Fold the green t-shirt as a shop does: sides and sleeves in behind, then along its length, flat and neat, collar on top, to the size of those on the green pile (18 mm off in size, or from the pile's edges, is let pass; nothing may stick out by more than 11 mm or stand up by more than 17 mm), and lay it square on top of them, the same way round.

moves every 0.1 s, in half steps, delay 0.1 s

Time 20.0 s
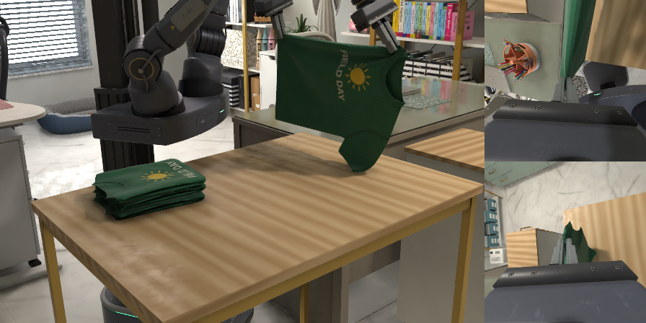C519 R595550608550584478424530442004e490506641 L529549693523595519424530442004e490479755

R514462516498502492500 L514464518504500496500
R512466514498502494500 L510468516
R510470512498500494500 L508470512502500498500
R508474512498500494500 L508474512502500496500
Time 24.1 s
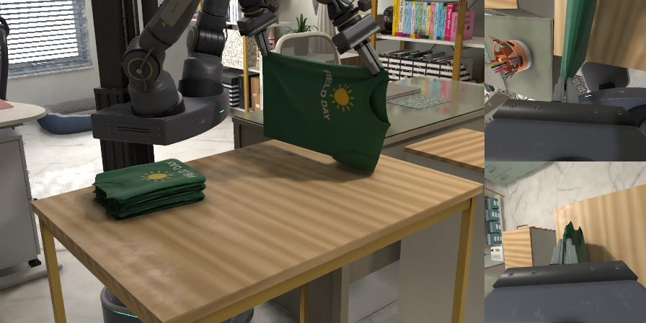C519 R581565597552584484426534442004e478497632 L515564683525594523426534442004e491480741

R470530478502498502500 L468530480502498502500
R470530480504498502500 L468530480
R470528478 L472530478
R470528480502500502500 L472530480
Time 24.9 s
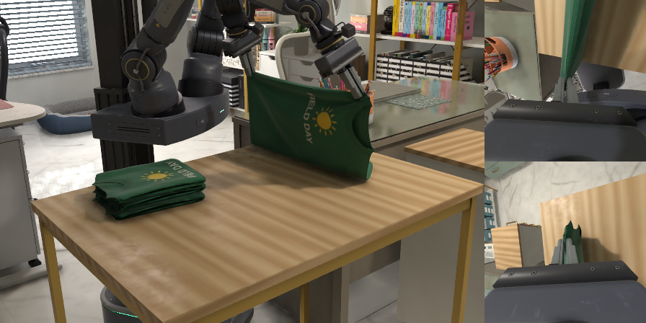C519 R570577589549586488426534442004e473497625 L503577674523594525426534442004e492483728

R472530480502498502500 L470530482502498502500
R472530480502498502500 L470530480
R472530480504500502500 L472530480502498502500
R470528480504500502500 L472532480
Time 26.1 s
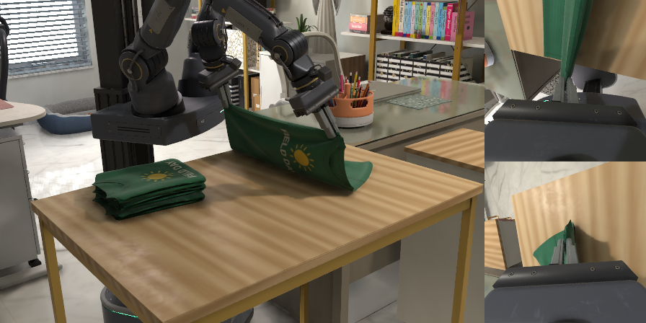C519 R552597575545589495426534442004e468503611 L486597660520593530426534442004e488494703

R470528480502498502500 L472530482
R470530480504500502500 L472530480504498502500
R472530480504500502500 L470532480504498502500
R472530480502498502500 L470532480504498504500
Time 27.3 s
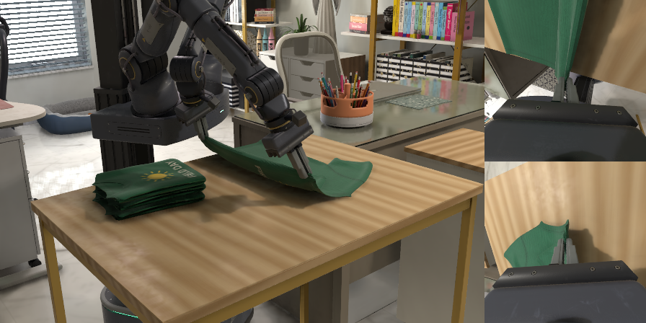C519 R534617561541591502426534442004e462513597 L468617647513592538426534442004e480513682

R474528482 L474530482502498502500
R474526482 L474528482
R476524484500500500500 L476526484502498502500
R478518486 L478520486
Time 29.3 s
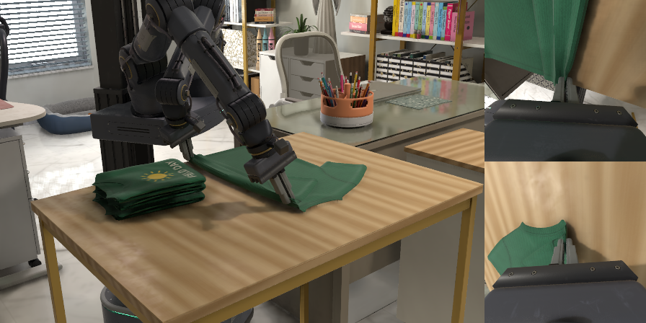C519 R524629553540592504426535443004e458521589 L458629639510591540426534442004e474527674

R500498502500498500508 L500500502500500500508
hold
L498498504
hold
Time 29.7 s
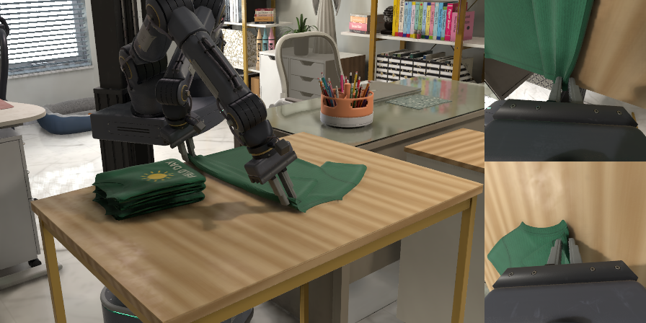C519 R524629553540592505426535442014e458521589 L458629639510591540426534442013e474527674

hold
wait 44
R498496502498500500510 L500498502500500500510
hold
hold
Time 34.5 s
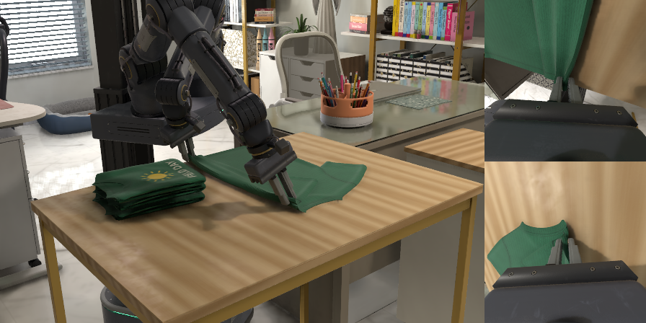C519 R524628553540592504426534442012e458521589 L458629639510591540426534442012e474527674

hold
hold
hold
R500498502500500500510 L498500502500500500510
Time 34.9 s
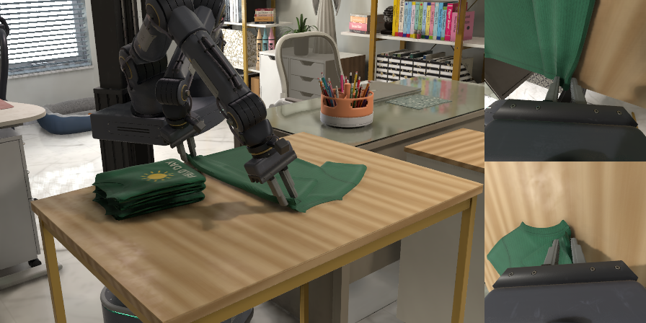C519 R524628553540592504426534442022e458521590 L458629639510591540426534442022e474527674

hold
R498498502500500500503 L500498502500500500504
L500498502
hold
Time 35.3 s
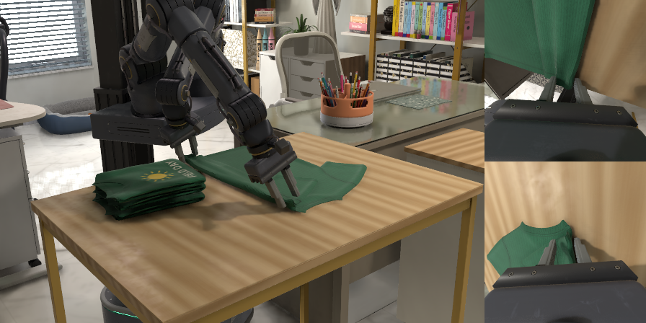C519 R524629553540592504426534442035e458521589 L458629639510591541426534442036e474527674

R498494502 L496496500
R494488500 L496490498
R490482498 L494482496
R488476498500500500503 L494476494500500500503
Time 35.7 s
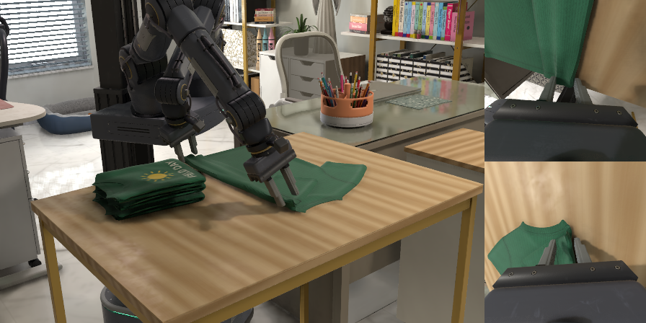C519 R523627553540592504426534442035e457520590 L457628638510591541426534442036e473527674

R490472500500500502500 L494472494
R494466502498500504500 L498468496498500502500
R498464506498500506500 L500466500496500504500
R500464508496500508500 L504466502494500506500
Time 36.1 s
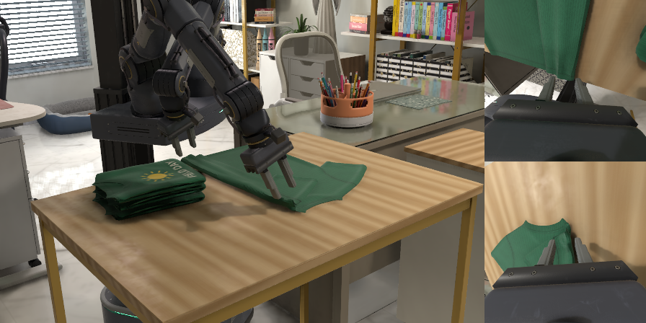C519 R522621553537593503425532442038e456515592 L457621637509591539425532442039e474523675

R500466508496500510500 L504468502494500506500
R502468510496498510500 L506468504494500506500
R504470512496498508500 L508472508494500506500
R508474516496498508500 L512474510492500504500e528474520
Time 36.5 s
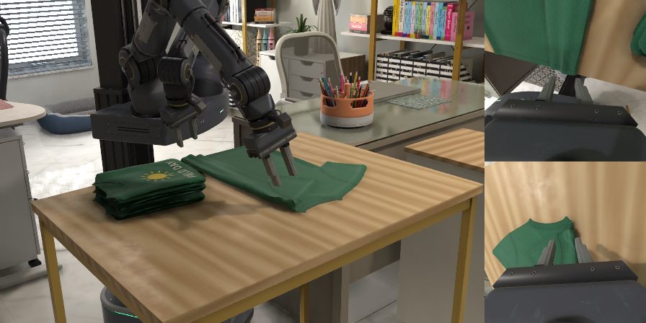C519 R522615554532595501424526441038e458512596 L458615637505593536424527441039e476519678

R512474520498500508500 L516476514492502504500
R516476522498500508500 L520478516492502504500
R516480524496500508500 L522480518492502504500
R516484522496500508500 L520484518492500502500
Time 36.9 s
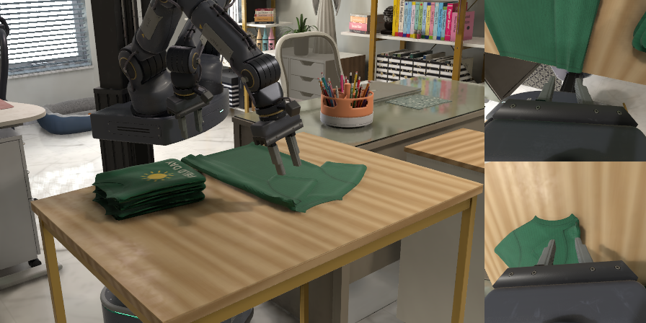C519 R525610558526596500423521440038e462508600 L462611640502595530423521440039e482513683

R514488518 L516488516494500502500
R508492514 L512492512
R502496508500500502500
hold
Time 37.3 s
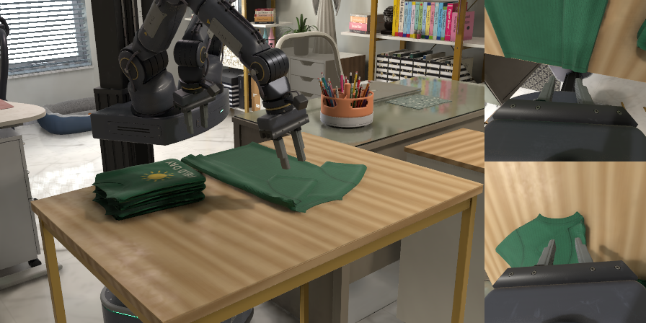C519 R528609561523597498422517440038e465507604 L465609642501596527422518440039e486508688

hold
hold
R504498510 L504498506498500500500
R512498520500498502500 L510498512496500500497
R522498530 L518500518496500500500
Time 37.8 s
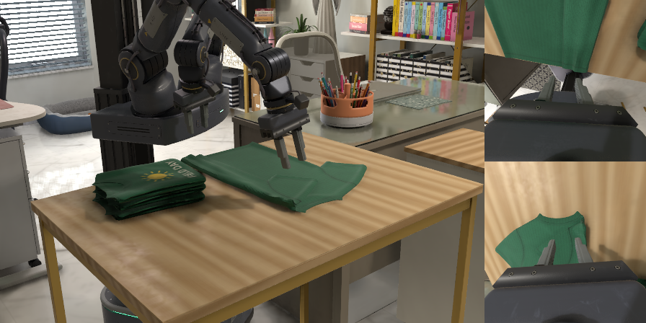C519 R528609562523597498422517440038e466507605 L466609643501596527422517440039e487507689

R528498536500500504500 L524500524496500500500
R536498546500500506500 L532500530494500502500
R543500556498500506497 L538500534492502502500
R547502562498500506500 L542502536490502500500
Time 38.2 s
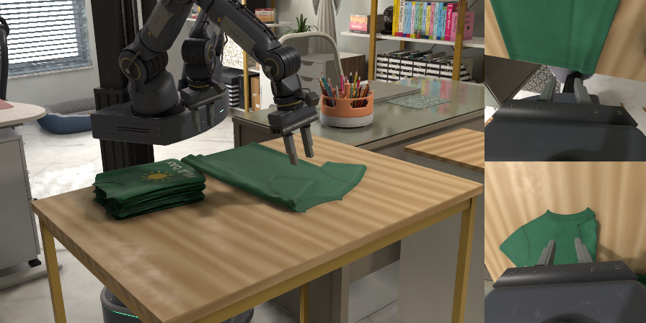C519 R535609570519598499422514439038e472507609 L471609647500597523422514439036e492503694

R547502562500500508500 L540504536490500500500
R547502558500500508500 L538504536490500500500
R547504558500500508500 L538504536492500500497
R547504560500498506500 L538504536492500500500
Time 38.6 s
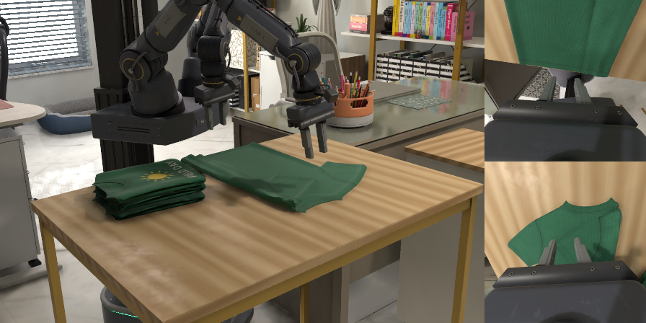C519 R545610582514599498421510439035e481509616 L480610654500599516421510439036e497499702

R545506558500498506500 L538506534490502500496
R545506558500500506500 L538508534490502500500
R545508558500500508500 L536508534492500500500
R545510558502500506500 L534512532494500500500
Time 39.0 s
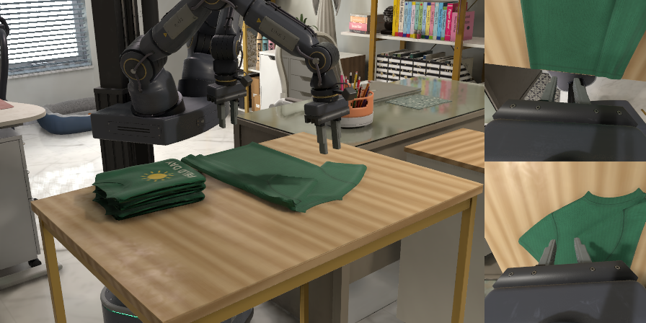C519 R554611592509600498421506439035e487512621 L487611660500599510421506439032e501497707

R545514556502500504500 L532516532494500500500
R545520556500500504500 L534520532494500500500
R545526556500500504497 L534526532494500500497
R543530554500500504500 L532530532494500500500
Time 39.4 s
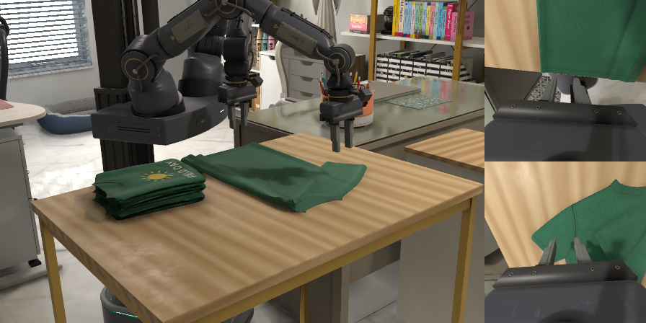C519 R565615605504600499421503439035e497522629 L496615668499600505421503439032e506496713

R539530550500500504500 L528532528494500498500
R534528544500500504500 L524528524494500498500
R528526536500500504500 L520524520496500500496
R520518528 L514518516
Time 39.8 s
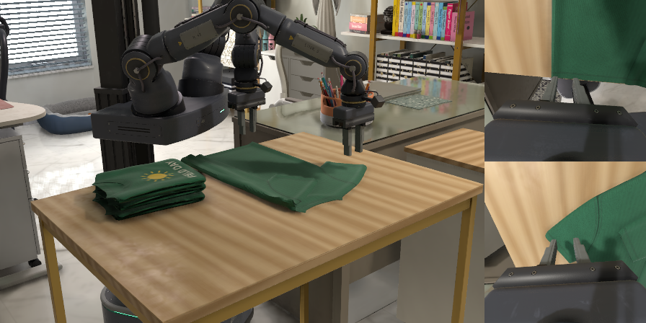C519 R573622614501600499421500439032e503532634 L502622673500600501421500439028e509497714

R512512520 L508512510498500500500
R504504510 L504506506
hold
hold
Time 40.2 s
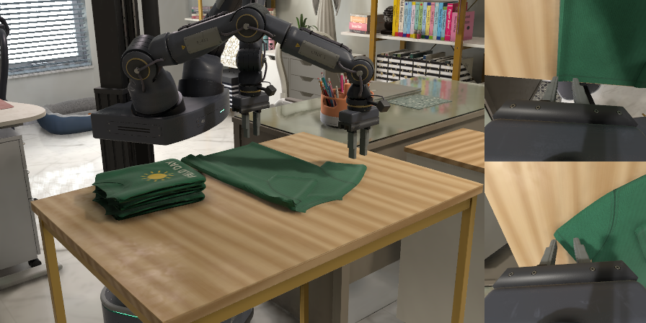C519 R575624618500600499421500439032e505534635 L504624674499600500421499439028e510498714

L498498500
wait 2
R498498500 L498498500
hold
R498500500
hold
R498498500 L498500500
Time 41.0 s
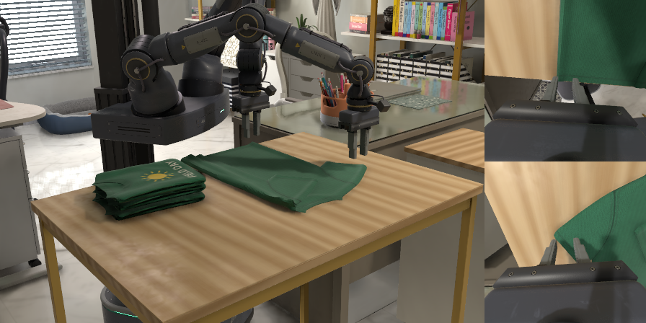C519 R575624617500600499421500439032e505535635 L503624674500600500421499439028e510498714

hold
R498500500
R498504500 L498504502
R498508500 L498508502e506508496
R498508500 L498510502e506510494
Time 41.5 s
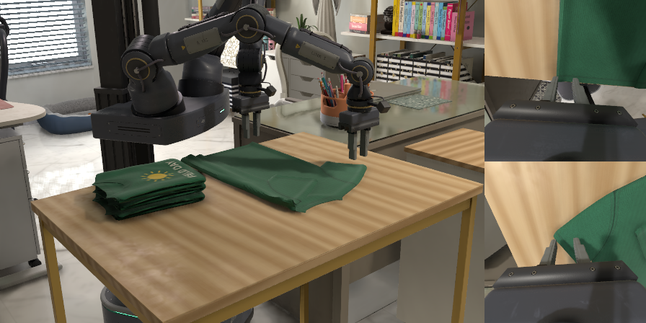C519 R575625617501600499421500439032e505535635 L503625674500600500421500439028e510498714

R498510502 L498510500e506510492
R498510502502500500500 L498512500500500498500e504510490
R498510500 L498512500e502508490
R498510500 L498510502e500508490
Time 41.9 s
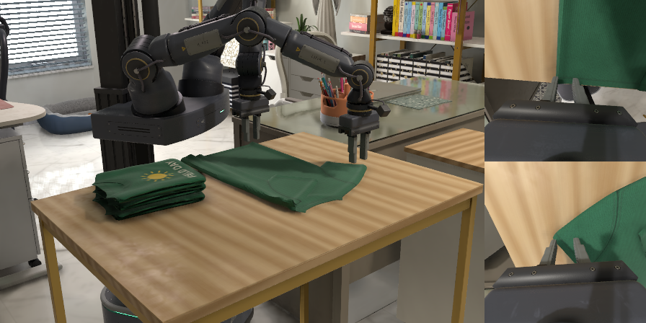C519 R575628617500600500421500439032e505537634 L503628674500600500421500439028e510500711

R498508500 L500510502
R498510500 L498512502500502500500
R498510500 L498510500
R498508500 L498508500
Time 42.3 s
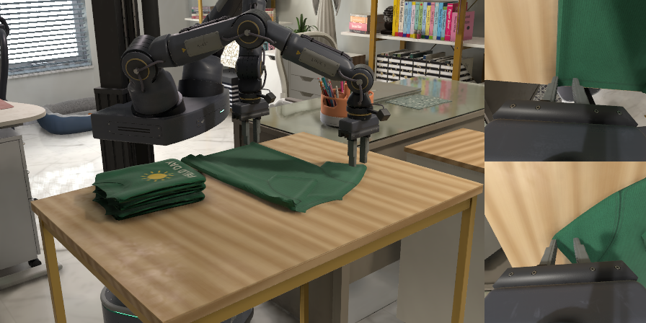C519 R575630617500600500421501439032e506539634 L503630674500600500421500439028e510502709

R498506500 L500508500
R498502502500500502500
R498500502
L498498502
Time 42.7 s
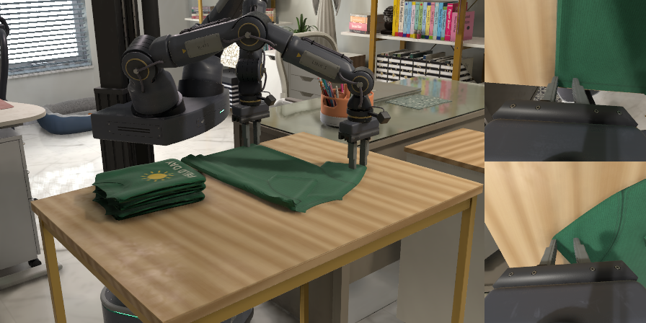C519 R575631617499600500421500439032e506540634 L503631674500600500421500439028e510503708

hold
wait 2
R498500502 L498500502
R498502502 L498502502
R498506500 L498504502
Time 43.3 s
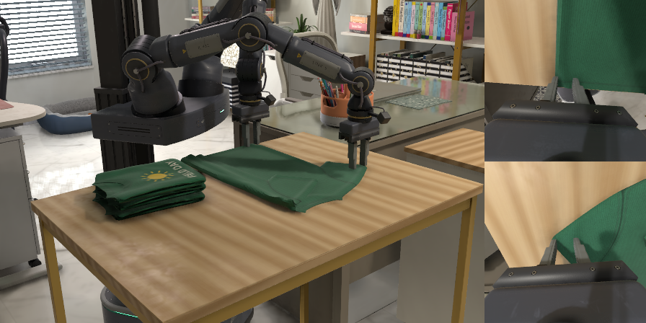C519 R575631617499600500421500439032e506540634 L503631674500600500421500439028e510503708

R498506500 L498506500
R498506502
R498504502 L498504500
R498506502 L500504502
